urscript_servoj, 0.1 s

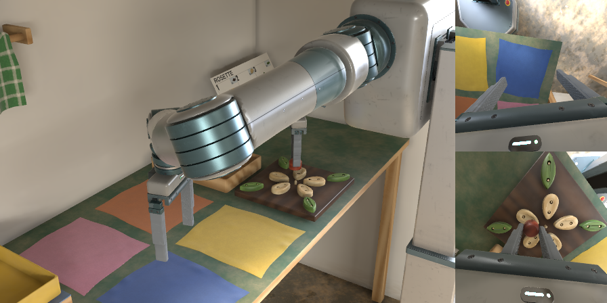R joints 66 50 -105 123 57 -73 46, 421 -240 89, 0 -1 -100, -57 82 0, 40. L joints 73 93 -97 134 -106 73 -121, 337 473 222, 0 0 -100, -27 96 0, 128. Torso joints 882. Base. Camera -330 1215 890, 52 -74 -43, -82 -57 -2
servoj([1.1547, 0.8681, -1.8349, 2.1529, 1.0013, -1.2662, 0.8059]) # right
rq_move(175) # right
servoj([1.2805, 1.6187, -1.6905, 2.3366, -1.8563, 1.2663, -2.1121]) # left
rq_move(0) # left
set_torso([0.882])
set_base([0.000, 0.000, 0.0000])

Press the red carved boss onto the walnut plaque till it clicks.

servoj([1.1085, 0.7917, -1.8328, 2.1802, 0.9484, -1.3064, 0.9105]) # right
rq_move(194) # right
